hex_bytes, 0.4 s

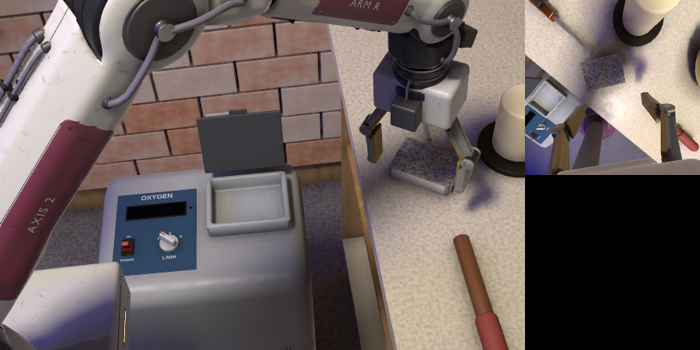R 142 787 673, 5 100 3, 86 -3 -51, 110. Camera 1704, -6 76 65, 100 8 0

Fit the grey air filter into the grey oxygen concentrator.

A027CB8307E68A88023CA
